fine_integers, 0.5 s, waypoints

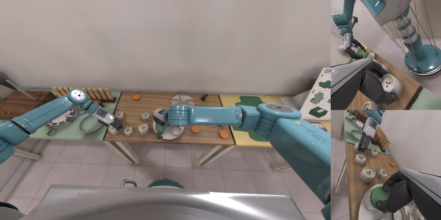R 418 39 868, -1 0 -100, 80 60 0, 35, tips 15 21 125, 21 72 125, 5 72 126. L 415 304 822, 0 -1 -100, 23 97 -1, 46, tips 15 -17 124, 21 -78 125, 4 -77 125. Base. Head 2 53. Camera 136 3 1372, 60 2 -80, 4 -100 0
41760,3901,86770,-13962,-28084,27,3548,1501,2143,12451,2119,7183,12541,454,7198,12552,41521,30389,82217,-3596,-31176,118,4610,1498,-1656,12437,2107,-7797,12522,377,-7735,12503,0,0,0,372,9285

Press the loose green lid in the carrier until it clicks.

41670,3920,86025,-13796,-28251,-43,3287,1504,2250,12451,2121,7109,12542,453,7124,12552,41468,30389,82246,-3471,-31263,-32,2986,1825,-4908,11524,2054,-5488,12022,397,-6397,12198,4,69,4,367,9289
